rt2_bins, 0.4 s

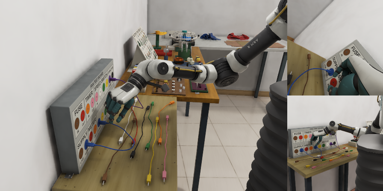R 557 -380 115, 41 -1 -91, 79 50 35, 12, tips 15 27 124, 15 66 125, 7 43 74, -10 40 66, -21 39 60. Base. Camera 752 303 532, -37 -83 -42, -91 41 0

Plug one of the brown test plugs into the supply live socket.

0 137 154 125 172 149 96 222 128 128 128 128 128 128 128 128 128 128 128 128 128 128 128 128 128 128
